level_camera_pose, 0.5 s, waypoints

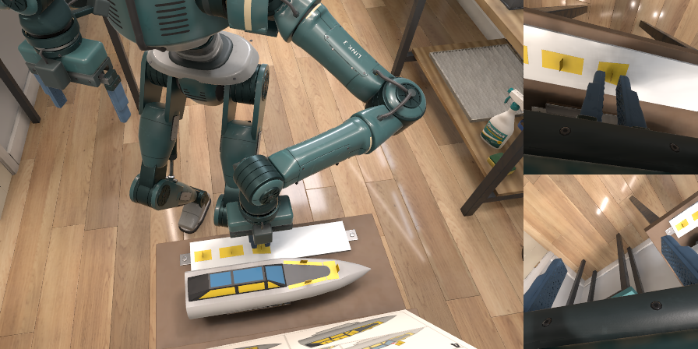R -285 461 465, 0 100 0, 96 0 -29, 110. L -11 704 339, 0 100 0, 99 0 15, 15. Base. Camera 743, -1 82 58, 100 1 0
R429615366500600500596500471110 L497676335500600500599500515015 B500500500

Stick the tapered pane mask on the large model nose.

L498680335500600500599500515015
